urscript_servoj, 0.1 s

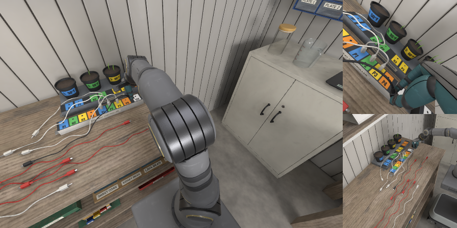R joints -52 10 -58 102 23 37 -16, 530 23 126, -1 6 -100, 100 2 -1, 1, tips 9 28 105, 13 47 106, 6 38 53. Torso joints 481. Base. Head -30 49. Camera 7 119 570, 57 -34 -75, -51 -86 0
servoj([-0.9096, 0.1810, -1.0068, 1.7844, 0.3928, 0.6522, -0.2833])
rq_move(251)
set_thumb([0.009, 0.028, 0.105])
set_index([0.013, 0.047, 0.106])
set_middle([0.006, 0.038, 0.053])
set_torso([0.481])
set_base([0.000, 0.000, 0.0000])
set_head([-0.5317, 0.8492])

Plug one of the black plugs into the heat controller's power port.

servoj([-0.4450, 0.3851, -0.8151, 1.5986, 0.9859, 0.8878, -0.6577])
rq_move(255)
set_thumb([0.013, 0.042, 0.101])
set_index([0.015, 0.033, 0.101])
